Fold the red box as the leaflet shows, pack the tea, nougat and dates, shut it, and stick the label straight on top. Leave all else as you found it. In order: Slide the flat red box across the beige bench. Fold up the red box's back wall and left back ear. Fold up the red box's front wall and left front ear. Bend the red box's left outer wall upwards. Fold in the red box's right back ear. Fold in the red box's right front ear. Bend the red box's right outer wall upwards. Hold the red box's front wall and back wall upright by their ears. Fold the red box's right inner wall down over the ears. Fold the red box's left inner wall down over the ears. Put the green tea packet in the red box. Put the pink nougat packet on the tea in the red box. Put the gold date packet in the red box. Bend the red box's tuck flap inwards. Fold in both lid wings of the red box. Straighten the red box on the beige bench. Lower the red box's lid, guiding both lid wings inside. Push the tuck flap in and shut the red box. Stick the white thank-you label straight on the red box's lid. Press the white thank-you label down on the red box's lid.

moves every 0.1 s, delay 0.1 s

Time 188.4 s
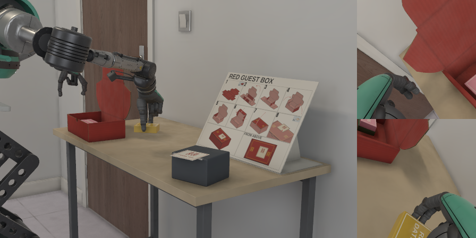C510 R470575632501600500518500598050t515512624i524576625m507577625r490542556l478542551e436512531 L389564738500600500410500456079t515500624i524406625m507406625r490460566l479461559e289546715

R459495532500517500500e507516513
R459495532501517500500
R459495532501517500500
R459495533500517500500
R461495534500517500500
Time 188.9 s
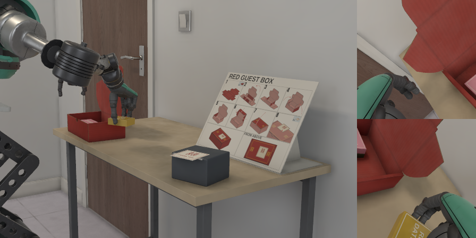C510 R449573646500600500544500590050t515512624i524576625m507577625r490542556l478542551e439521539 L389564738500600500410500456079t515500624i524406625m507406625r490460566l479461559e289546715

R463495537500517500500
R468496541500517500500
R472497544500517500500e497531570
R477498547500517500500e493522572
R481498548500516500500e489515570
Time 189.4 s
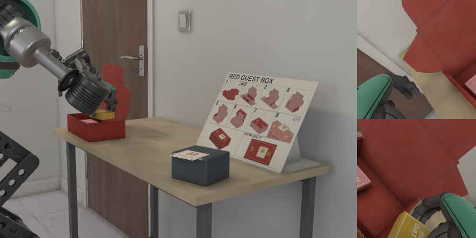C510 R431571667499600500570500571050t515512624i524576625m507577625r490542556l478542551e440542569 L389564738500600500410500456079t515500624i524406625m507406625r490460566l479461559e289546715

R484499544500514500500
R487499536500512499500
R493499521
R497499507501502500500
R500500499
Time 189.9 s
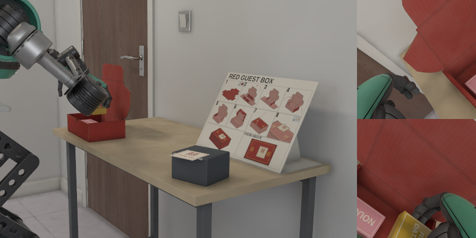C510 R423571687500600500585500553050t515512624i524576625m507577625r490542556l478542551e433547598 L389564738500600500410500456079t515500624i524406625m507406625r490460566l479461559e289546715

hold
hold
hold
R504513501
R507527501500501500500
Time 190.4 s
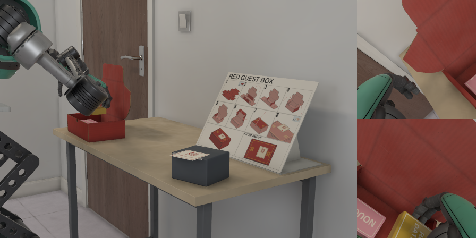C510 R423571687500600500585500553050t515512624i524576625m507577625r490542556l478542551e433547597 L389564738500600500410500456079t515500624i524406625m507406625r490460566l479461559e289546715

R505536500
R502537500e495506492
R500533500
R500525500
R499518500
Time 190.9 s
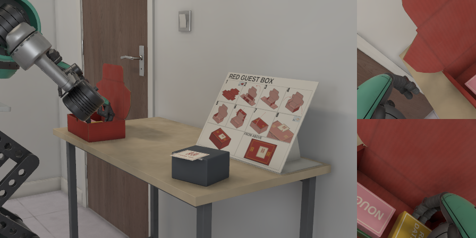C510 R425589687500600500585500552050t515512624i524576625m507577625r490542556l478542551e430551593 L389564738500600500410500456079t515500624i524406625m507406625r490460566l479461559e289546715

R500512500
R500506500t502513499m499494498r500501500
hold
hold
hold
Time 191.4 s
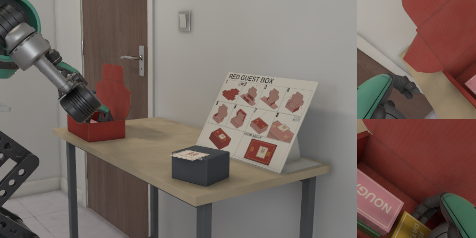C510 R425594687500600500585500552050t516512625i524577625m506576625r490543556l478542550e429552592 L389564738500600500410500456079t515500624i524406625m507406625r490460566l479461559e289546715

Rt500506500i500497500m500497500
Rt499500500i501500500m501500500
Rt500499500i500501500m500501500
Rt500499500i500502500m500502500
Rt500499500i499502500m499502500
Rt500498500i500503500m500503500
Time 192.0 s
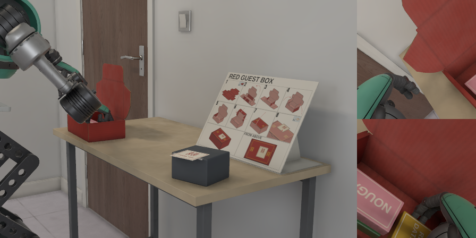C510 R425594687500600500585500552054t516509625i524578625m506578625r490543556l478542550e429552592 L389564738500600500410500456079t515500624i524406625m507406625r490460566l479461559e289546715

Rt500494500i500509500m500509500r500498503l500499503
Rt500496500i500508500r500497504
Rt500499500r500498507l501498506
Rl500499503
Rr500499503
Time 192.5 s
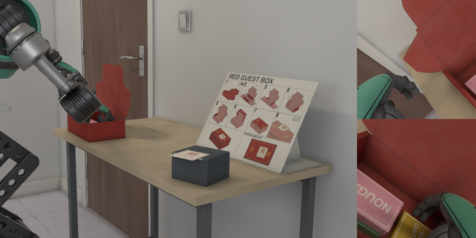C510 R425594687500600500585500552067t516505625i524587625m506587625r490540561l478540554e429552592 L389564738500600500410500456079t515500624i524406625m507406625r490460566l479461559e289546715

Rr500500502l500500502
R500495500r500500502
R500489500
R499479499r500500501l501500502
R498469499r500500501
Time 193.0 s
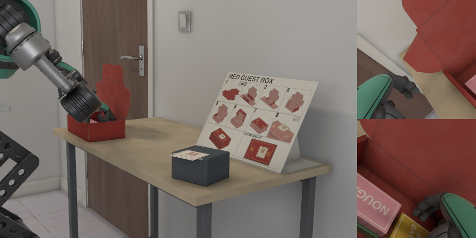C510 R425591687500600500585500552066t515506625i524587625m506587625r490540565l478540558e430552592 L389564738500600500410500456079t515500624i524406625m507406625r490460566l479461559e289546715

R496462498e508491508
R494458497e509489510
R495466496
R497483498
hold
